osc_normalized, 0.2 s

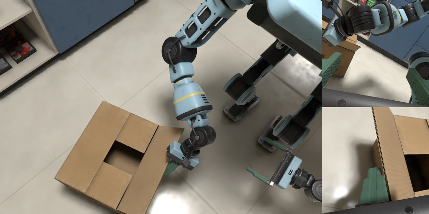R 586 -104 292, 70 -10 -71, 34 -83 45, 0. L 343 91 415, 18 -98 -7, -95 -19 25, 110. Camera 783 25 1332, -32 -29 -90, -72 70 3

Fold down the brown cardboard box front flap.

[0.062, -0.165, 0.172, -0.006, 0.008, -0.013, 1.00, 0.000, 0.000, 0.000, 0.000, 0.000, 0.000, -1.00]
